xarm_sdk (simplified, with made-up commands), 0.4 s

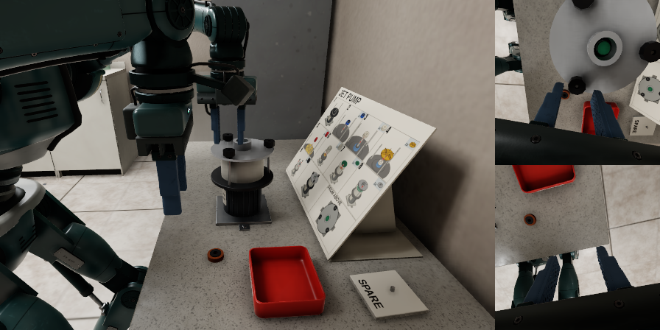R 392 -266 217, 0 1 -100, 1 -100 -1, 50. L 462 -21 209, 1 0 -100, 99 -15 0, 37. Base. Camera 462 -614 404, 6 92 -40, 100 -6 0
right.set_servo_cartesian([392.3, -266.3, 216.6, -179.5, 0.0, 0.8])
right.set_gripper_position(386)
left.set_servo_cartesian([462.3, -21.2, 208.9, 179.7, -0.2, 81.1])
left.set_gripper_position(289)
base.move(0.0, 0.0, 0.0)

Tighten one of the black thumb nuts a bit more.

right.set_servo_cartesian([392.3, -266.3, 216.7, -179.5, 0.0, 0.8])
left.set_servo_cartesian([461.4, -20.0, 185.5, 179.7, -0.2, 86.8])
base.move(0.1, 0.0, 0.0)
